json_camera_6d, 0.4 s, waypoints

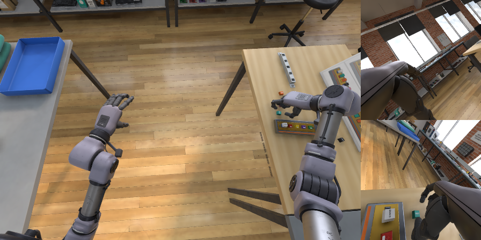R 464 -42 727, 0 36 93, -73 -64 25, 22, tips 16 21 108, 23 72 109, 5 43 74, -11 40 66, -27 38 60. L -212 -34 630, 22 -27 94, -20 93 32, 96, tips 15 12 123, 26 -105 124, 5 -106 125, -16 -106 122, -40 -102 103. Base. Camera 683, 0 -36 -93
{"right": {"position": [0.464, -0.042, 0.727], "rotation": [-0.686, 0.680, -0.261, -0.728, -0.639, 0.248], "gripper": 0.022, "thumb": [0.016, 0.021, 0.108], "index": [0.023, 0.072, 0.109], "middle": [0.005, 0.043, 0.074], "ring": [-0.011, 0.040, 0.066], "little": [-0.027, 0.038, 0.060]}, "left": {"position": [-0.212, -0.034, 0.630], "rotation": [0.955, 0.256, -0.150, -0.199, 0.927, 0.318], "gripper": 0.096, "thumb": [0.015, 0.012, 0.123], "index": [0.026, -0.105, 0.124], "middle": [0.005, -0.106, 0.125], "ring": [-0.016, -0.106, 0.122], "little": [-0.040, -0.102, 0.103]}, "base": [0.000, 0.000, 0.000]}

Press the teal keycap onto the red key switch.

{"right": {"position": [0.463, -0.043, 0.727], "rotation": [-0.440, 0.838, -0.322, -0.898, -0.411, 0.159], "gripper": 0.022, "thumb": [0.016, 0.020, 0.108], "index": [0.023, 0.072, 0.109], "middle": [0.005, 0.043, 0.074], "ring": [-0.012, 0.040, 0.065], "little": [-0.027, 0.038, 0.060]}, "left": {"position": [-0.212, -0.035, 0.630], "rotation": [0.955, 0.256, -0.151, -0.199, 0.927, 0.317], "gripper": 0.096, "thumb": [0.015, 0.012, 0.123], "index": [0.026, -0.105, 0.124], "middle": [0.005, -0.106, 0.125], "ring": [-0.016, -0.106, 0.122], "little": [-0.040, -0.102, 0.103]}, "base": [0.000, 0.000, 0.000]}
